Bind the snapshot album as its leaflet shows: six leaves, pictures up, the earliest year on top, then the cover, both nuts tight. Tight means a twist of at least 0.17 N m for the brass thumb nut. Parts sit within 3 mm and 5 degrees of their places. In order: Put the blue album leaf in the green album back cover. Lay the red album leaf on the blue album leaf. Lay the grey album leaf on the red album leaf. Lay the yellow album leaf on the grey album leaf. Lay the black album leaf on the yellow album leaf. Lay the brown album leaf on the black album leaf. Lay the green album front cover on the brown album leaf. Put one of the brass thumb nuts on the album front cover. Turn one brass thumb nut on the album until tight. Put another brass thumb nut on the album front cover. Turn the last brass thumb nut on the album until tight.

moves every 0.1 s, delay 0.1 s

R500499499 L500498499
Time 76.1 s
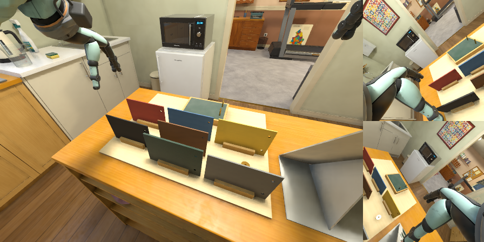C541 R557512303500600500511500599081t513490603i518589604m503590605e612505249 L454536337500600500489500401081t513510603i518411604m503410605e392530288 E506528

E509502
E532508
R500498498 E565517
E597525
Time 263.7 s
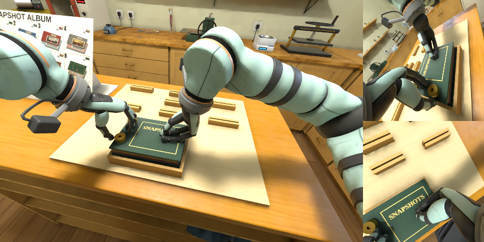C541 R493566314421562499562579501000t514534604i520541605m505537603e581541304 L464566315500600500424500434031t513483605i520440605m505439605e386530259 E490523

L506499487t501500500
L514499487
L515499484
L512498482i501507499
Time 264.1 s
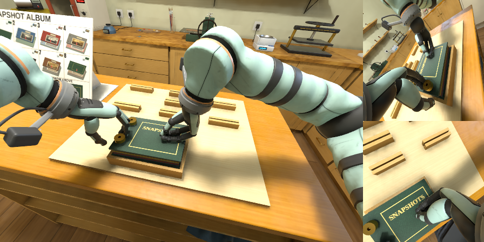C541 R493566314421562499562579501000t514534604i520541605m505537603e581540304 L464566310501600501425501434033t512482604i520434606m505439605e384530255 E490523

L510499484
L514499501i500501500m501507499
L516499518m500507499
L506499520i500499500m500502500
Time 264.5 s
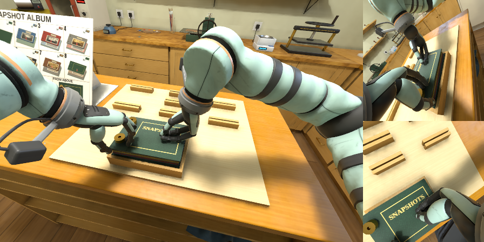C541 R493566314421562499562579501000t514534604i520541605m505537603e581541305 L470566308500600500425501434030t512482604i520440605m506439605e388529261 E490523

L493499514i500499500
L488499513m500499500
L490499513m500499500
L493499503t495495499
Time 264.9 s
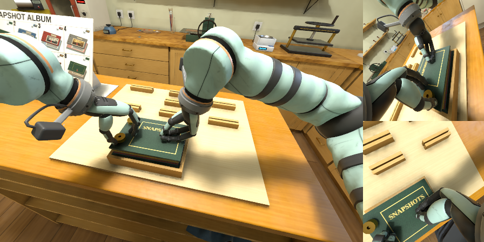C541 R493566314421562499562579502000t514534604i520541605m505537603e581541305 L467566315500600500425500434034t515486605i520440605m505440605e387531261 E490523

L495499491
L497498490t499498500
Lt501500500
hold
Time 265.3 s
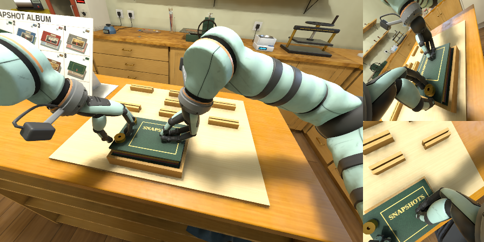C541 R493566314421562499562579501000t514534604i520541605m505537603e581541304 L465566313501600501425501434029t512481604i520439605m505440605e385531258 E490523

hold
L499499501
L497499502499500501500
L492498500
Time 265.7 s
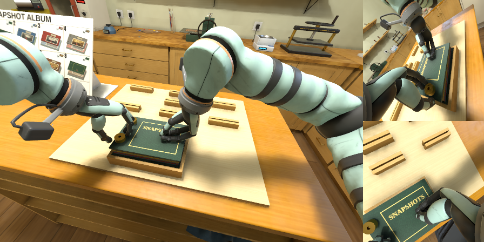C541 R493566314421562499562579501000t514534604i520541605m505537603e581541304 L465566313500600500424500434030t513482604i520439605m505440605e385531258 E490523

L489498498e495499493
L497499495e496499495
L507499492e501498501
L512499489500500500500i500503500
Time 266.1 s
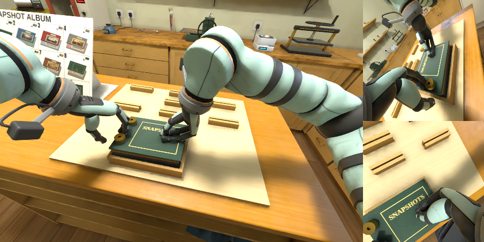C541 R493566314422562499562579501000t514534604i520541605m505537603e581541304 L462566312500600500425500434031t513482604i520437605m505440605e384530256 E490523

L512499486
L510498485i500505500
L509499487
L511499499i499500500
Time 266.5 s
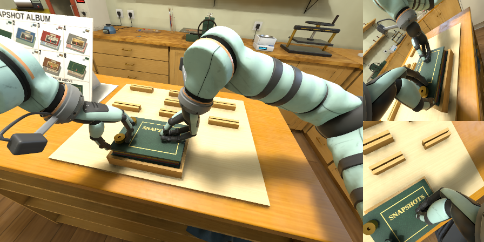C541 R493566314421562499562579501000t514534604i520541605m505537603e581541304 L467566307500600500425500434031t513482604i520440605m505435606e385528256 E490523

L512499513i500499500m500504499
L503499516m500501500
L493499512
L490499510
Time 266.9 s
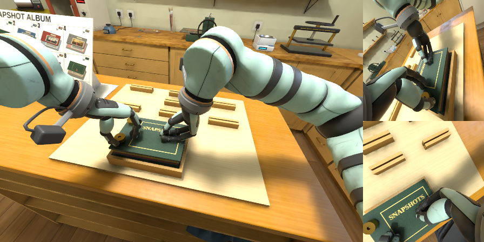C541 R493566314421562499562579501000t514534604i520541605m505537603e581541304 L468566312500600499425499434031t515484604i520440605m505440605e387529260 E490523

L491499510t497498500
L486499503
L482499493
L492498489
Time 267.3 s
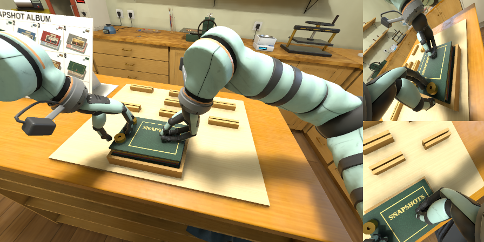C541 R493566314421562499562579501000t514534604i520541605m505537603e581541304 L462566313500600500425500434030t512482604i520439605m505440605e384530257 E490523

L506498490
L512498489
L512498487i500504499
L510499485i500505499
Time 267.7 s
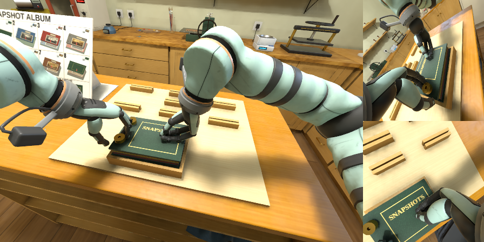C541 R493566314421562499562579501000t514534604i520541605m505537603e581541304 L465566309500600500425500434031t512482604i520438605m505437606e385529257 E490523

L509499487
L511499500i500500501
L512499514i500499500m500504499
L503499516i500499500m500501500
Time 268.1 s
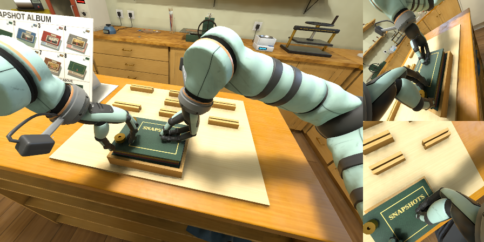C541 R493566314421562499562579501000t514534604i520541605m505537603e581541304 L469566308500600500425500434030t512482604i520440605m505439605e386529258 E490523

L493499511
L490499510t499500500
L492499510
L495499502t498498500
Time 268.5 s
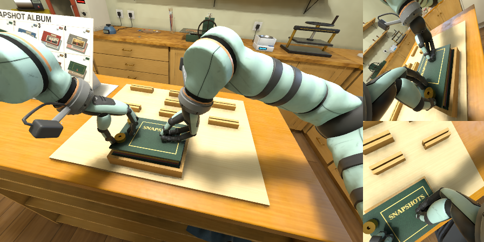C541 R493566314421562499562579501000t514534604i520541605m505537603e581541304 L466566314500600499425500434031t513483605i520440605m505440605e387530260 E490523

L496499493
L497498492t500499500
hold
hold
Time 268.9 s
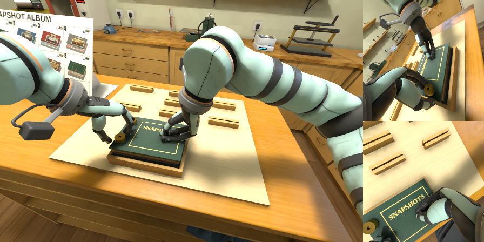C541 R493566314421562499562579501000t514534604i520541605m505537603e581541304 L465566312500600500425500434030t512482605i520440605m505440605e386530258 E490523

hold
L503499497
L505499494501497500500
L504499495500480500500
L502499498500462500500
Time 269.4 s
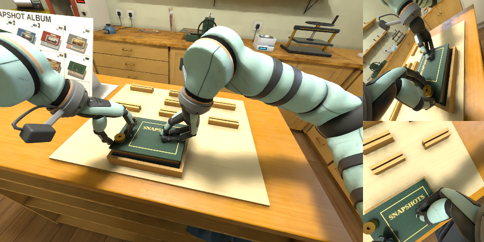C541 R493566314421562499562579501000t514534604i520541605m505537603e581541304 L466566311500600500426500433030t512482605i520440605m505440605e386530258 E490523

L501499499500455500500
L501499499500453500500
L501499500500453500500
L500498500501457501500m500499500
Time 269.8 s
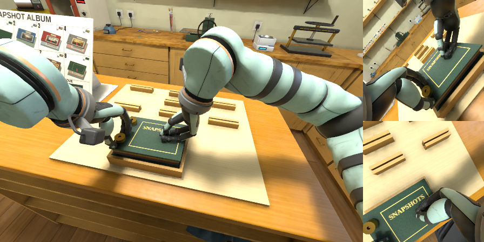C541 R493566314421562499562579501000t514534604i520541605m505537603e581541304 L466566311501600499490499401030t512482605i520440605m505440605e395516262 E490523

Rt500502499 L500498499501473501500
hold
L500499499500498501500
Rt500503499
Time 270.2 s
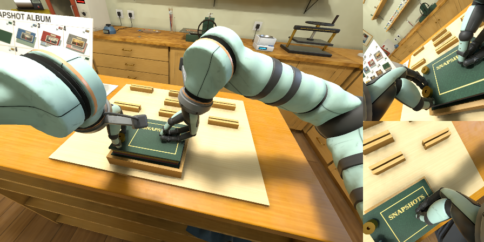C541 R493566314421562499562579501000t514534604i520541605m505537603e581541304 L466566311500600500522500403030t512482605i520440605m505439605e401511263 E490523

hold
Lt500497500i500502500m500503500
Lt500495500i500504500m500505500
Lt500495500i500504500m500505500
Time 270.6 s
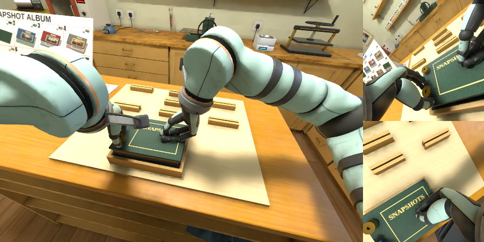C541 R493566314421562499562579501000t514534604i520541605m505537603e581541304 L466566311500600500523500403026t513480605i520441605m505441605e402510264 E490523

Lt500495500i500504500m500505500
Lt500496500i500504500m500505500
Lt500498500i500505500m500505500
Lt501493498i500503499m500503498
Lt502479493i499509497m499509496
L500499499499502500500t504467484i498515494m499515492
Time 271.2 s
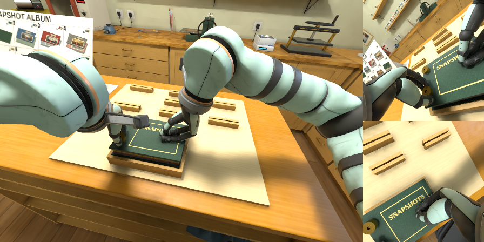C541 R493566314421562499562579501000t514534604i520541605m505537603e581541304 L466566311500600500523500403018t513476605i520445606m506446606e402510264 E490523

L500499499500508500500t505466482i497517493m499516492
L500498499500514500500t505466482i497518493m499517492
L500498500500516500500
L500498500500517500500
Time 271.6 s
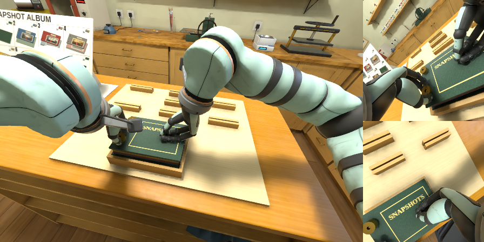C541 R493566314421562499562579501000t514534604i520541605m505537603e581541304 L466566311500600500508500400013t514473604i521447605m503448604e397514263 E490523

L500498500500517500500
L500498500500517499500
L501498500500517499500t501468482
L501498500500518500500
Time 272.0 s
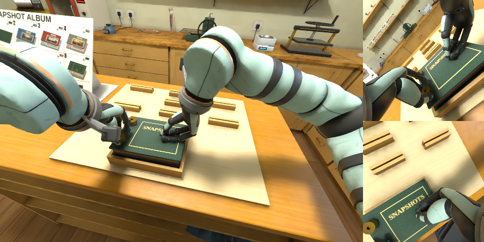C541 R493566314421562499562579501000t514534604i520541605m505537603e581541304 L466566311500600500485500401011t516472604i522447605m501450604e393519261 E490523

L502498500500518500500t498468483i495517493
L502498500500517500500
L502498499500517500500e495508498
L502498499500517500500t496468483i498519492
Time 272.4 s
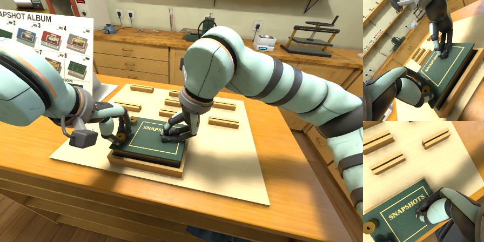C541 R493566314421562499562579501000t514534604i520541605m505537603e581541304 L467566311500600500460500408011t518472604i519446605m501451604e389523259 E490523

L502498499500511499500
Lt495469483m504514492
hold
Lt494469483
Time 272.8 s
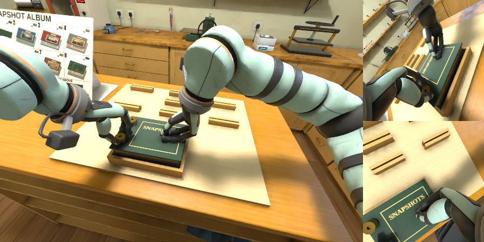C541 R493566314422562499562578501000t514534604i520541605m505537603e582540304 L466566311500600500446500416011t518472604i521446605m502450604e387525258 E490523

Lt498476490i496514495m499511495
L503498498t498490497i498505498m498504498
Rt499504499m501503501 Lt500499500i500499500m499500500
Lt500501500i500498500m500499500
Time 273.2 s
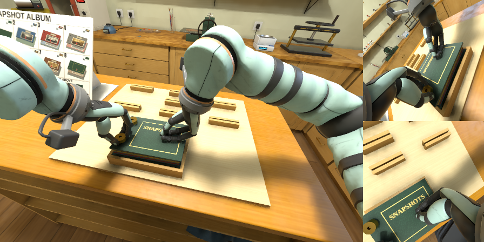C541 R493566314422562499562579501000t514534604i520541605m505537603e581540304 L466566311500600500446500416014t518474604i522446605m504448605e387525258 E490523

L501499499i500498500m500498500
Rt500503499m500503501 Lt500501499i500498500m500498500
Lt499506500i500494500m501494500
Lt497508500i499493500m501492500
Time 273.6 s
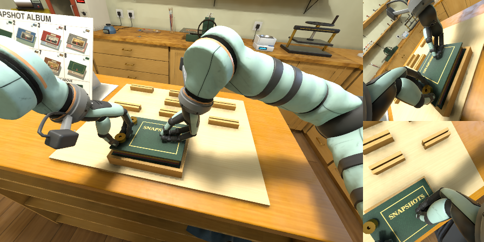C541 R493566314421562499562579501000t514534604i520541605m505537603e581541304 L466566311500600500446500416019t518476604i522443605m504446605e387525258 E490523

L501498499500496500500t496506500i498496500m501492500
L501498499500478501500t496503500i498500500m501497500
L501499499500459501500
L501498499500450500500
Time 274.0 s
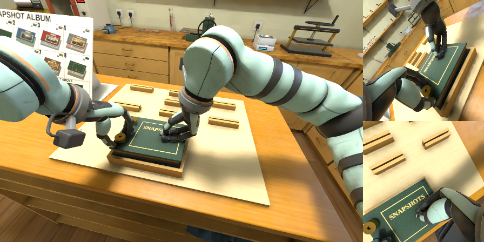C541 R493566314422562499562578501000t514534604i520541605m505537603e581540304 L466566311500600499459500409032t514482604i520438605m505438605e389523259 E490523

L501498500500452500500
L500498500501470501500
L500498500501489501500
Rm500504502
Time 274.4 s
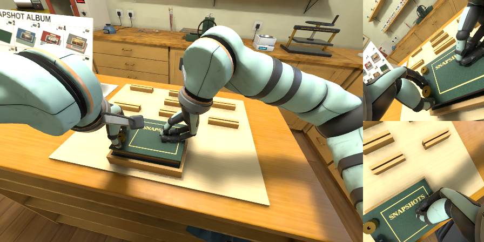C541 R493566314421562499562579501000t514534604i520541605m505537603e581541304 L466566311501600500520500402031t513483604i520439605m505439605e400511263 E490523

hold
Lt499498500i500502500m500502500
Lt499495500i500504500m500504500
L500499498i500504500m500504500
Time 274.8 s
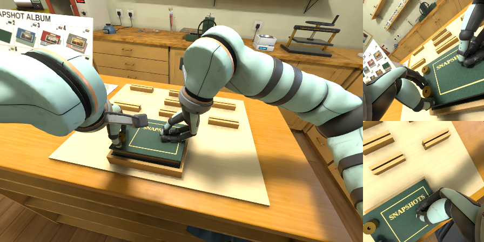C541 R493566314421562499562579501000t514534604i520541605m504537603e581540304 L466566311500600500522500402029t513482604i520440605m505440605e401511263 E490523

Lt500496500i500504500m500504500
Lt500497500i500504500m500504500
L500498499t500497500i500504500m500504500
Lt500499500i500499500m500504500
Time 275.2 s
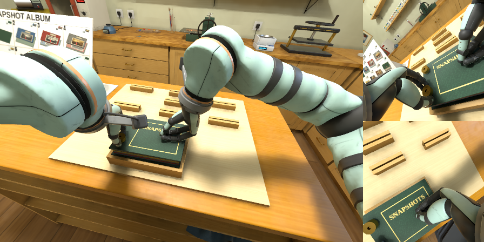C541 R493566314421562499562579501000t514534604i520541605m504537603e581540304 L466566311500600500522500402020t513477604i520444606m505446605e401511263 E490523

Lt501496499i500503499m500502499
L500499499500501501500t502482494i499510497m499508496
L501499499500508501500t503475490i498514495m499511494
L502498499500515500500i498513496
L502498499500518500500m500511496
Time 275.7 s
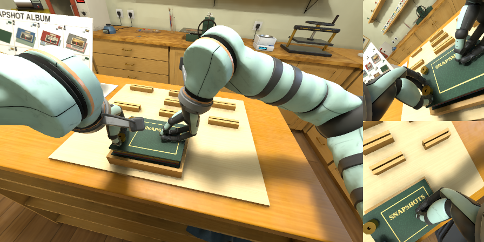C541 R493566314421562499562579502000t514534604i520541605m504537603e581540304 L466566311499600500514500401016t514475604i520446605m505447604e400512263 E490523

L503498499500518500500t501474489i498514495m500512495
L503498499500511499500t501471487i497516494m500514494
Lt500468484i497518493m500515493
L503498499500501500500
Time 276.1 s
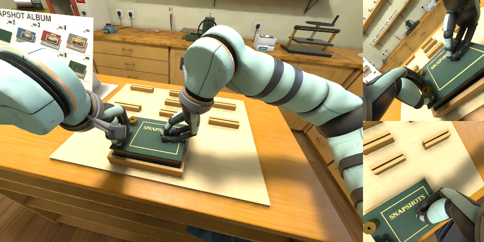C541 R493566314422562499562578501000t514534604i520541605m504537603e582540304 L467566311500600500494500400015t516474604i519446605m505448604e395516262 E490523

hold
L503498499500502500500
L503498499500508500500
L503498498500514500500
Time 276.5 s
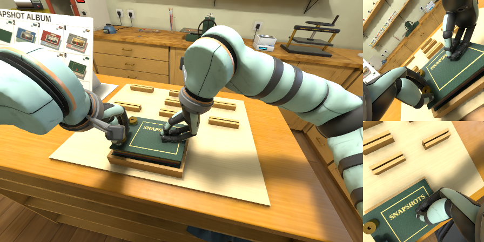C541 R493566314422562499562578501000t514534604i520541605m504537603e581540304 L467566311500600500489500401014t516474604i519447605m505448604e394517261 E490523

L503498498500511500500t498468484
hold
Rm501503501 Lt496469484
hold
